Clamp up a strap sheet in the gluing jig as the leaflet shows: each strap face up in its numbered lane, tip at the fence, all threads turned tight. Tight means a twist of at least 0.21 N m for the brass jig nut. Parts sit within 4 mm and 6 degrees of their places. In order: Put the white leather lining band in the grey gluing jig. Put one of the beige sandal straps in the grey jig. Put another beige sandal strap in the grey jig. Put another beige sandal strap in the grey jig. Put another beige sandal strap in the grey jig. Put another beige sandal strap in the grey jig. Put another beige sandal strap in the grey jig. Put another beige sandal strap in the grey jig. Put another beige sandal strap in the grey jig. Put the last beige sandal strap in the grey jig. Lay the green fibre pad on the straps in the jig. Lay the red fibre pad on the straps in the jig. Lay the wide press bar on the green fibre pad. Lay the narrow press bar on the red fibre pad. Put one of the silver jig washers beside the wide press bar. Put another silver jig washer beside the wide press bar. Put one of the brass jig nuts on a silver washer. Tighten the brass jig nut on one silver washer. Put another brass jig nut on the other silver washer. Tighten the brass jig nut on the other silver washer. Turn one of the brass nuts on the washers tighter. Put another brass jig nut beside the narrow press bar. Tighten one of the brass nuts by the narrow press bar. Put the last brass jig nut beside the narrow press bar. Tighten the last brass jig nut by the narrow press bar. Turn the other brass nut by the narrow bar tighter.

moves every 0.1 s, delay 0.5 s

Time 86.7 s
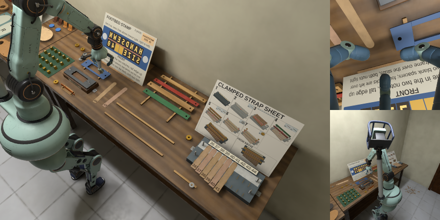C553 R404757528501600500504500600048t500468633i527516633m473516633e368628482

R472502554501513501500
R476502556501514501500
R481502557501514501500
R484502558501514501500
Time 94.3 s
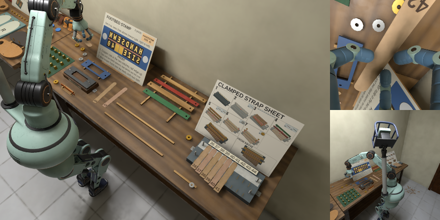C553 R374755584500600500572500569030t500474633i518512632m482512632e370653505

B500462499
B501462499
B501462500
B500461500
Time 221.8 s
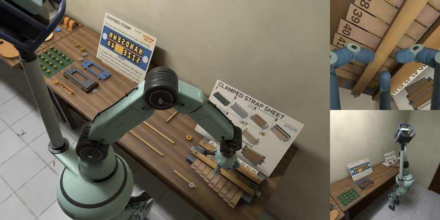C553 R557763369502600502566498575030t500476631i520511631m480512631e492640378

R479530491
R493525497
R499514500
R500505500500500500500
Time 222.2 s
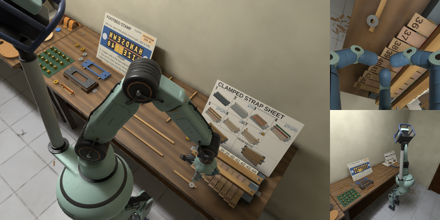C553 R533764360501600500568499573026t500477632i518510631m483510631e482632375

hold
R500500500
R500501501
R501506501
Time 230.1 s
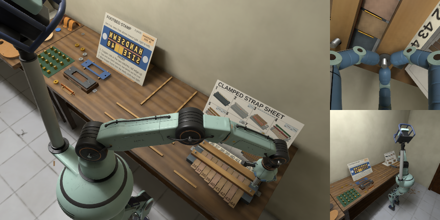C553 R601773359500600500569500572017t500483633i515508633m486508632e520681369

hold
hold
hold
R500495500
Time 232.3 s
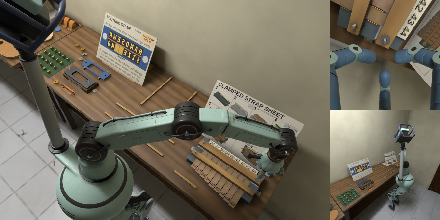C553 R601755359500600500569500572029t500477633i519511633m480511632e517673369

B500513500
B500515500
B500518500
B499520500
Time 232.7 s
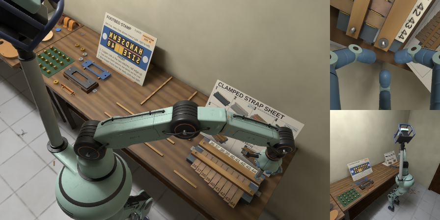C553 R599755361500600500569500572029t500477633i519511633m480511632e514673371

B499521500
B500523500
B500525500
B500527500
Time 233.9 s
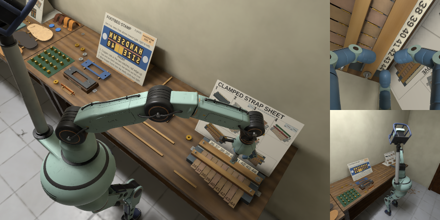C553 R576755380500600500569500572029t500477633i519511633m480511632e491673390

B499537499
B500538499
B500538500
B500539501
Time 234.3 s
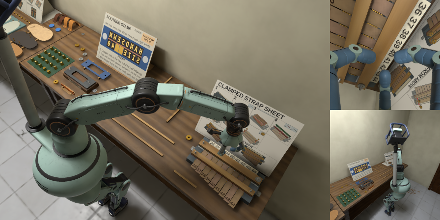C553 R564755390500600500569500572029t500477633i519511633m480511632e480673400

B499540500
B499540500
B499540500
B500540500
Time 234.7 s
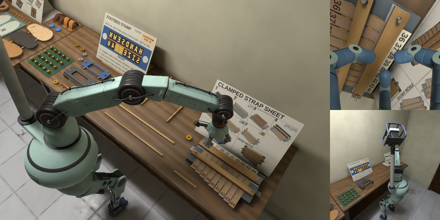C553 R551755400500600500569500572029t500477633i519511633m480511632e467673410

B500540500
B500540500
B499539500
B499539500
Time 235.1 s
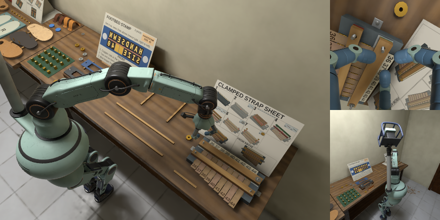C553 R537755411500600500569500572029t500477633i519511633m480511632e453673421

B500539500
B500539499
B500537499
B499536500
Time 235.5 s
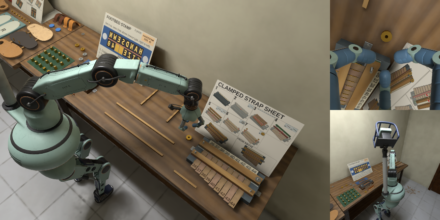C553 R524755423500600500569500572029t500477633i519511633m480511632e439673433

B499535500
B500534500
B500533500
B500532500
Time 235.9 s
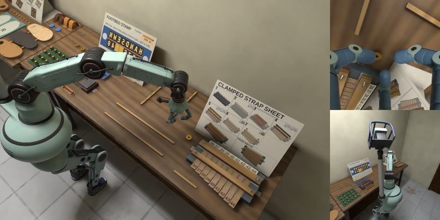C553 R511755433500600500569500572029t500477633i519511633m480511632e426673443

B499531500
B499529500
B500528500
B500526500
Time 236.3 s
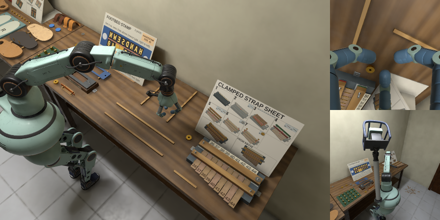C553 R499755443500600500569500572029t500477633i519511633m480511632e415673453

B500524500
B500522500
B500521500
B500519500
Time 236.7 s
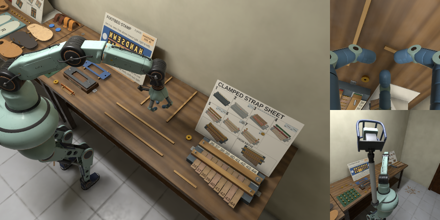C553 R489755451500600500569500572029t500477633i519511633m480511632e405673461

B500517500
B499515500
B499513500
B500510500
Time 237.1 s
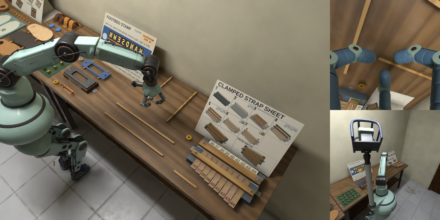C553 R481755457500600500569500572029t500477633i519511633m480511632e397673467

B500508500
B500506500
B500504500
B500502500
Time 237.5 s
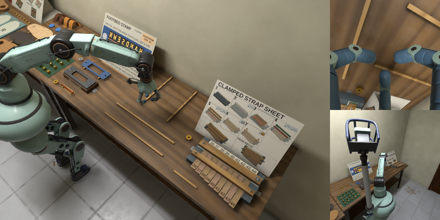C553 R476755461500600500569500572029t500477633i519511633m480511632e391673471

hold
hold
R494500507t500499500i501501500m499501500
R486500516
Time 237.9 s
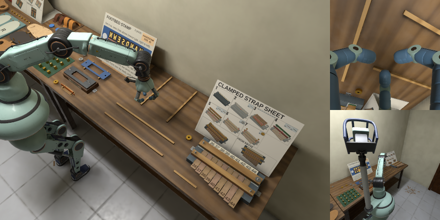C553 R474755463500600500569500572029t500477633i519511633m480511632e389673473

R477500528
R469501538
R464501544
R463501546
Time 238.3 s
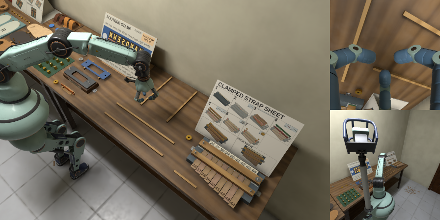C553 R473755464500600500569500572030t500477633i520511633m480511632e389672474

R462501546
R462501546
R461501547
R462501546
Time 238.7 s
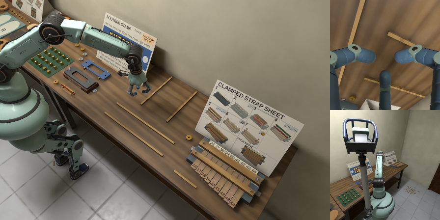C553 R460755480500600500569500572031t500476632i520512633m480512633e380657483

R462501546
R462501546
R461501547
R461501547
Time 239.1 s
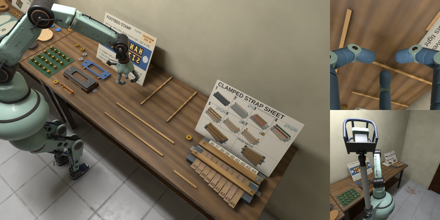C553 R443756500501600499569500572031t500476632i520512633m479512633e369646494

R461501547
R462501547
R462502546
R462502546
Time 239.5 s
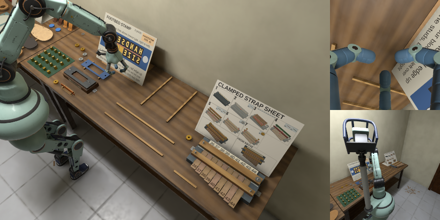C553 R426756521500600499569500572031t500476632i520512633m479512633e359640502

R462501547501500501500
R462501547
R461501547
R461501547
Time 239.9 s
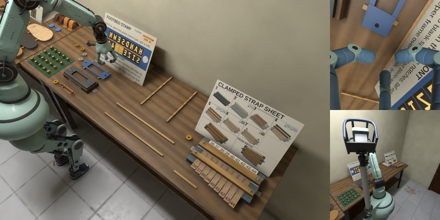C553 R409757541500600499569500572031t500476632i520512633m479512633e351637510

R462501546
R463501547
R465501548
R467502550
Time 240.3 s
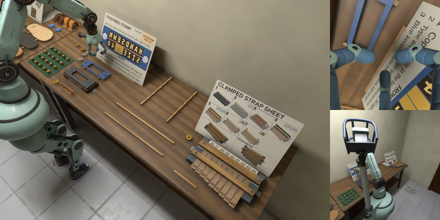C553 R392757562500600499569501572031t500476632i520512633m479512633e344637518

R469503552
R472503554
R475502555
R477503555
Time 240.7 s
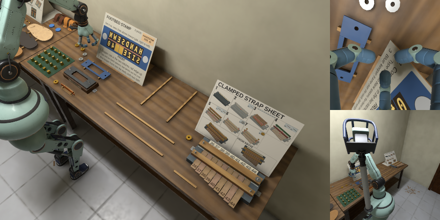C553 R376758582500600499569501572031t500476632i520512633m479512633e339639527

R479504555502500500500
R480504557
R481507556
R482514553
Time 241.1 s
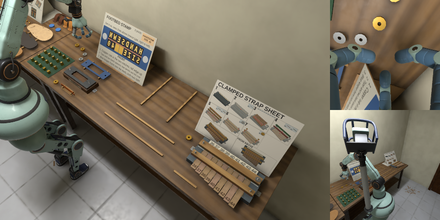C553 R363759606500600499569501572031t500476632i520512633m479512633e335648539

R486526543
R490535530
R496533515
R500525505501500500500
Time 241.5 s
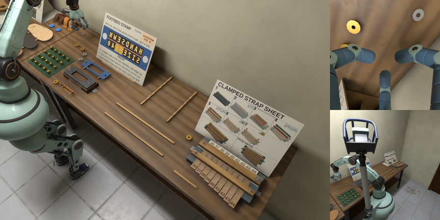C553 R354761631500600499569500572031t500476632i520512633m479512633e331664554

R501513500
hold
hold
R501507501
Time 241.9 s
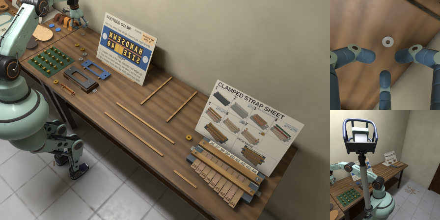C553 R349774644500600499569500572031t500476632i520512633m479512633e329685564

R501514501
R500518501
R500517501
R500514500
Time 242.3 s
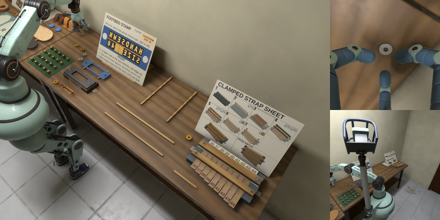C553 R349777644500600500569500572031t500476632i520512633m479512633e329686564

R500509500
R500504500
hold
hold
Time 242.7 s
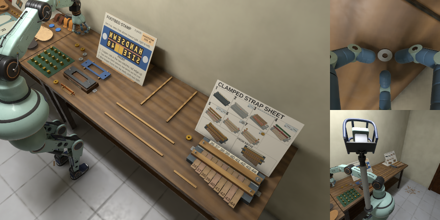C553 R349784645500600500569500572031t500476632i520512633m479512633e330691565

Rt500505500i496497500m504497500
hold
Rt500505500i496497500
Rt500503500i496497500m504498500
Rt500503500i496498500m504498500
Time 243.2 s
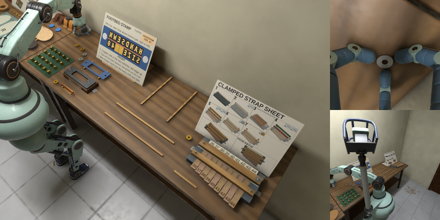C553 R349786645500600500569500572031t500476632i520512633m480512632e330693566

Rt500503500m504498500
Rt500499500i499499499m501499499
Rt500501498i496498497m504498497
Rt500502498
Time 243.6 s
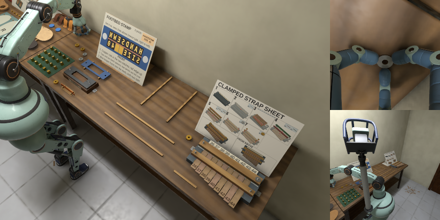C553 R349786645500600500569500572021t500482632i516509633m484509632e330692566

hold
hold
R500496500
R500491500
R500488500
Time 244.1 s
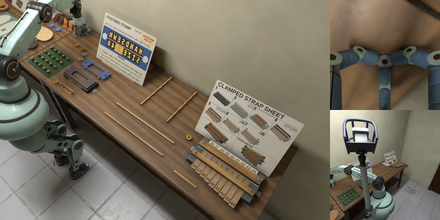C553 R349786645500600500569500572018t500482632i515508632m485508632e330692566

R500488500
R500486500
R500480500
R498467498
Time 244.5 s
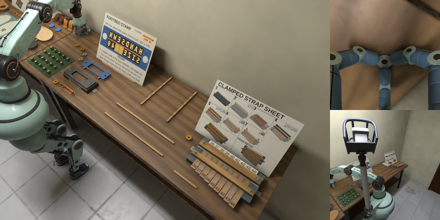C553 R349785645500600500569500572018t500482632i515508632m485508632e330691565

R495456493
R484457480
R472465467
R466475460
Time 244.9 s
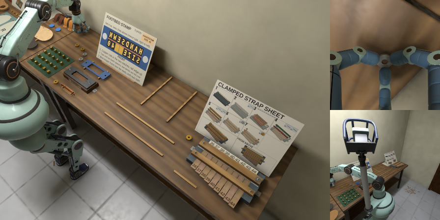C553 R350779645500600500569500572018t500482632i515508632m485508632e329687564

R466484459
R473491467
R482495478
R491498490m502497498
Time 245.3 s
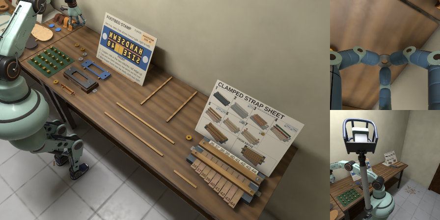C553 R345762639500600501569499572018t500483632i514508632m486509632e326666557

R497500497
hold
hold
hold
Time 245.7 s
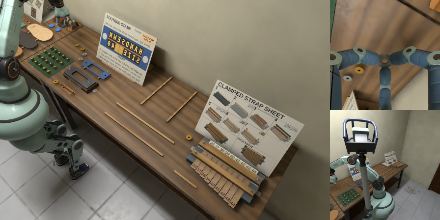C553 R332755623501600501569499572018t500483632i514508632m486509632e321650546

B500498500
B500495500
B500491500
B500487500
B500484500
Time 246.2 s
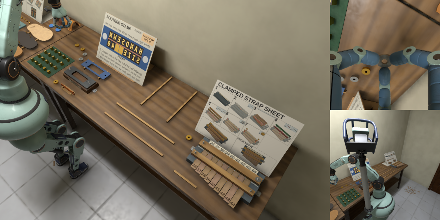C553 R330755622500600500569500572018t500483632i514508632m485508632e320649546

B500481500
B500477500
B500474500
B500471500
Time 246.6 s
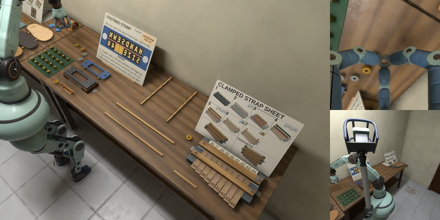C553 R332755620500600500569500572018t500483632i514508632m485508632e323650544

B500469500
B501467500
B501466500
B500465500
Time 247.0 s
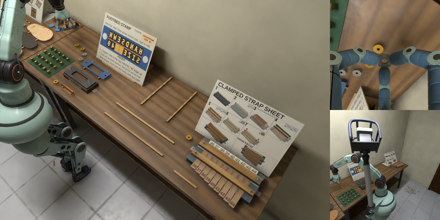C553 R339755614500600500569500572018t500483632i514508632m485508632e330650538

B500463500
B500462500
B500462500
B500462500
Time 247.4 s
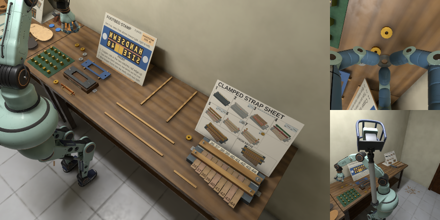C553 R350755605500600500569500572018t500483632i514508632m485508632e342650529

B500462500
B501463501
B501464501
Rt500502498i497498498 B500465500
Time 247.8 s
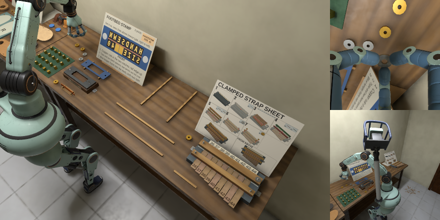C553 R363755595500600500569500572018t500483632i514508632m485508632e354650518

B500468499
B500469500
B500471500
B500474500
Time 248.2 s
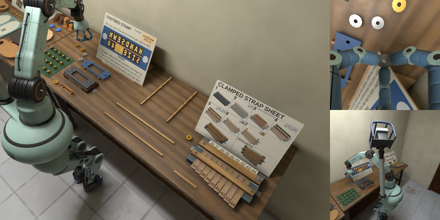C553 R375755584500600500569500572018t500483632i514508632m485508632e367650507

B500478500
B500481500
B500484500
B500487500
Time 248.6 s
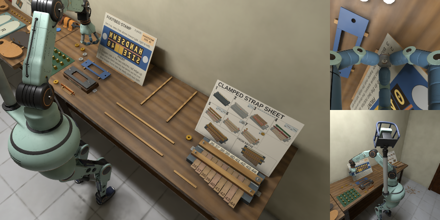C553 R386755575500600500569500572018t500482632i514508632m485508632e378650499

B500490500
B500494500
hold
hold
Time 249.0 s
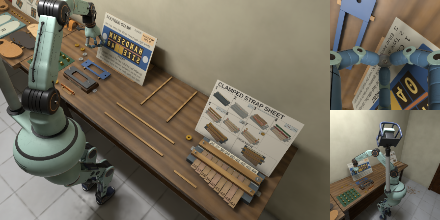C553 R394755569500600500569500572018t500482632i514508632m485508632e384650493

R500500499
R507500493
R515501485
R525502473
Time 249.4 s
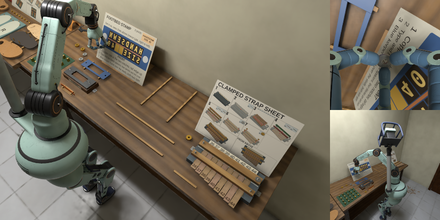C553 R397755567500600500569500572018t500482632i514508632m485508632e386650491

R533501464
R539501458
R541502456
R542502456
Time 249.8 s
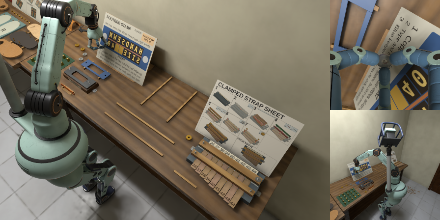C553 R398755565500600500569500572018t500482632i514508632m485508632e388648489

R542501456
R542501455
R541502455
R541502456
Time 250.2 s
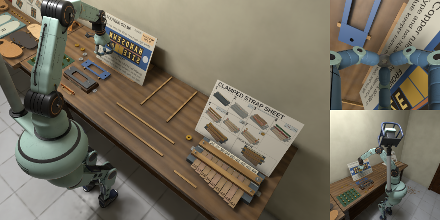C553 R413756549500600501569500572018t500482632i514508632m485508632e394641479

R541501456499500499500
R542502456
R542502456
R542502455
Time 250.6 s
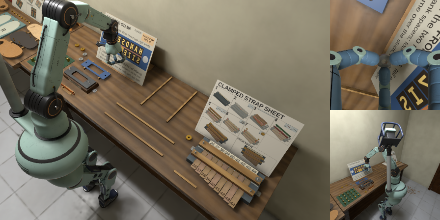C553 R432756529500600501569500572018t500482632i514508632m485508632e401636469

R542501456
R542501456
R542502456
R542502455
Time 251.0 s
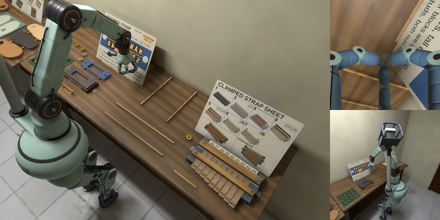C553 R450757510500600501569500572018t500482632i514508632m485508632e407635462

R541502456
R541501456
R541502456
R542502456i497497498m503499499
